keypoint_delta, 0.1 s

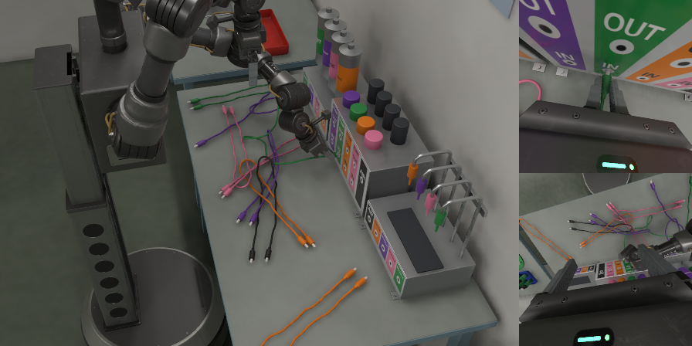R -35 913 1308, 0 100 0, -22 0 97, 110. L 223 1363 1462, 60 79 14, 22 1 -97, 15. Base. Camera 1420, 0 70 71, 100 1 0

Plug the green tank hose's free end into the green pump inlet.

R501501500 L508500504499499514505499484
